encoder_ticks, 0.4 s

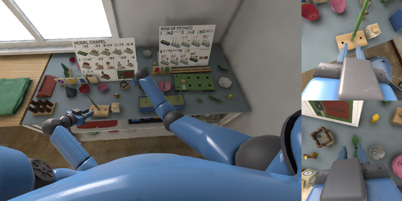R joints -23 31 62 -1 -65 2, 668 37 61, 43 17 -89, 38 -93 0, 34. L joints 41 -7 113 42 -89 -66, 447 339 100, 61 -36 -71, -50 -86 0, 27. Torso joints 688. Base. Camera 96 -6 817, 49 -4 -87, -9 -100 0
1781,2398,2755,2039,1306,2066,34,2517,1967,3332,2525,1040,1299,27,688,0,0,2048

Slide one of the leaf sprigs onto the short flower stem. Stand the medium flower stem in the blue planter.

1796,2392,2764,2039,1303,2066,34,2488,1974,3324,2520,1051,1311,27,688,0,0,2048
